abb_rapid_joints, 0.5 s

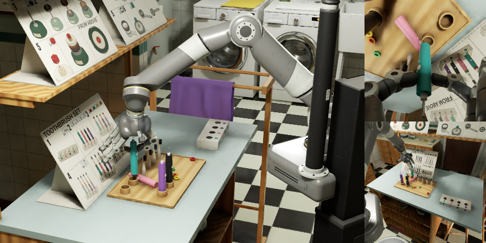R joints -48 40 11 87 -50 61 -15, 501 484 990, 33 -9 -94, 26 97 0, 19, tips 0 -24 157, 30 106 172, 0 19 159, -30 106 172. Torso joints 788. Camera -1173 1296 1867, 79 -48 -38, -52 -86 0
MoveAbsJ [-47.6,39.6,11.4,86.8,-50.5,61.2,-14.7], vmax, fine, tool0;
g_MoveTo 19.1;
Set_thumb [0.0,-23.8,157.1];
Set_index [30.3,105.7,171.8];
Set_middle [0.0,18.6,159.2];
Set_ring [-30.3,105.7,171.8];
Set_torso [788.1];

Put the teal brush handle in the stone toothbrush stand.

MoveAbsJ [-39.3,28.4,12.1,95.7,-47.2,60.2,-23.6], vmax, fine, tool0;
g_MoveTo 4.3;
Set_thumb [0.0,-15.7,153.3];
Set_index [30.3,108.6,169.8];
Set_middle [0.0,5.6,153.1];
Set_ring [-30.3,108.6,169.8];
